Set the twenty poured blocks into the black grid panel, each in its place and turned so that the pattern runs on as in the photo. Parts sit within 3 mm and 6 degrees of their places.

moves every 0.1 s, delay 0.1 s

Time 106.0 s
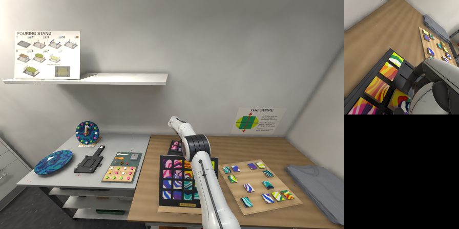C530 R533689428493600497597507478022t524537655i524597657m509564589r485561579l469559572e524587336

hold
R502500499
R503500500
R504500501
R503501501
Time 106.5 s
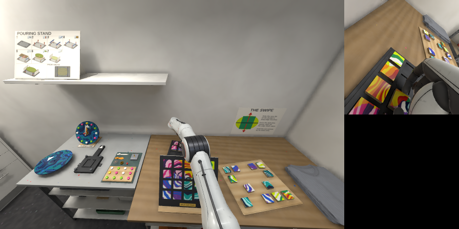C530 R534690428493600497597506478023t524537655i524597657m509564589r485561579l469559572e524589337

R502501500t500507497i501493497
R501501499t500503499i500498499
Rt501500500i500501500
Rt500499500i500502500
Rt500498500i500503500
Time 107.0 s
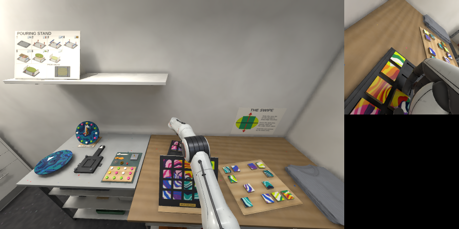C530 R534691429493600497597506478024t524536655i524598657m509564589r485561579l469559572e524589337

Rt500497500i500503500
Rt500498500m500500501r500500501l500500501
Rm500499507r501496504l500499502
R501498499m500497510r500497509l501497507
R501494499t499500500m500498511r500499506l501498504
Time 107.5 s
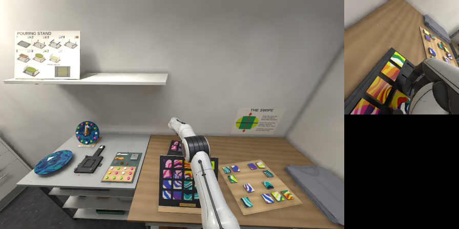C530 R534691429493600497597506478027t524533655i524601657m509562596r486557584l469557576e524589337

R502489498m500500508r500500503l501498507
R507484496500497500500r500500503l501499506
R514482493500494500500m500500503
R525484489500491500500r500500503
R534487486500487500500r500500503l501500501
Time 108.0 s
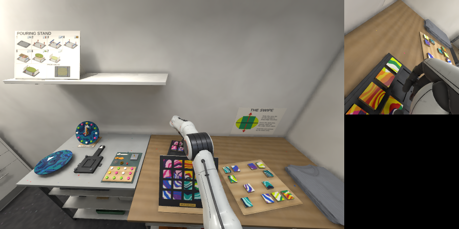C530 R539684427494600497599506484027t523533655i524601657m509562605r486558590l469556583e526583335

R543489482500484500500r500500503
R548489480501482499500
R550489480501481499500
R550488481501481499500
R551487482501481498500
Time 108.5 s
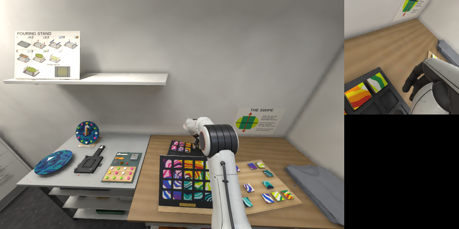C530 R563679417495600495598506517027t523533655i524601657m509561605r486557593l470555584e537563321

R552487483501480498500
R552487483501480499500
R552487483501481499500
R551487483501481499500
R549487483501481499500
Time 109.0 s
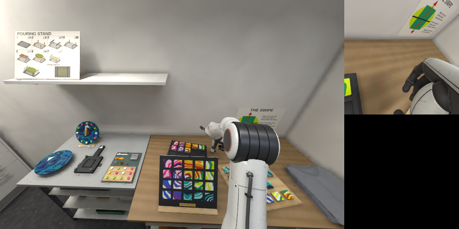C530 R591673409498600495585505553027t523533655i524601657m509561605r486557593l470555584e549551306

R547489482501483499500
R543492482501484499500
R538494483501486499500
R532495484502488499500
R527496485501490500500
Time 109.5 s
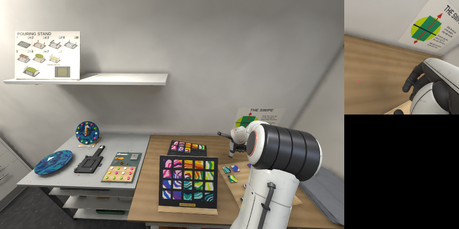C530 R614669400500600496564504577027t523533655i524601657m509561605r486557593l470555584e558547297

R525497485501491500500
R524498485501491499500
R522500484500491499500
R522501484500491500500
R522502482501491500500
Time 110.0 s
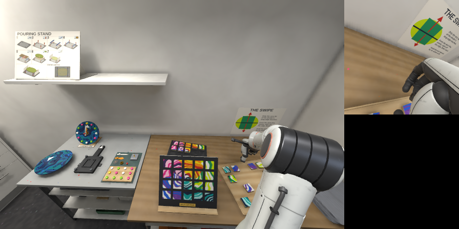C530 R628669391501600497548503588027t523533655i524601657m509561605r486557593l470555584e565547292

R522502481501491500500
R522503480500491500500
R525505478500490500500
R528506473501489500500
R531508468501488500500
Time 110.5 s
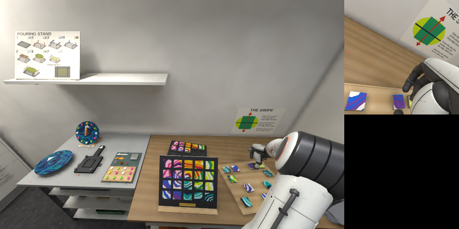C530 R640671382501600498533502594027t523533655i524601657m509561605r486557593l470555584e571548290

R534511464501486500500
R535512462501485500500
R535513460500486500500
R535514460500486500500
R535518460500486500500
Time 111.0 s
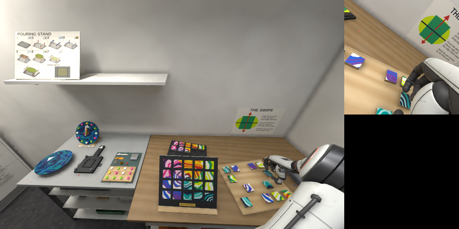C530 R661678360501600500505500600027t523533655i524601657m509561605r486557593l470555584e589556285

R533521462500487501500
R528521467500489501500
R523519472500491500500
R516515481499493499500
R509510489499496500500
